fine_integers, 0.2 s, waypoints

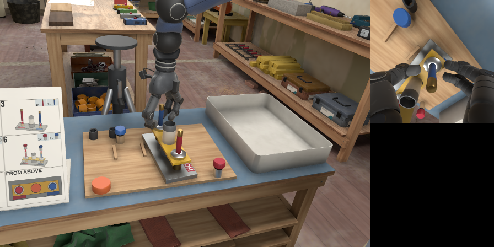R 817 -42 91, -1 2 -100, 35 -93 -2, 47, tips 0 -35 159, 15 34 160, -15 35 161. Camera 131 467 582, 65 -58 -50, -62 -78 9
81710,-4235,9057,-30660,-5613,13,4718,0,-3548,15871,1517,3379,16049,-1517,3461,16063

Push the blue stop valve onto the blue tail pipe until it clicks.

81755,-4179,12973,-30660,-5620,26,4241,0,-3410,15873,1517,3129,15999,-1517,3318,16058
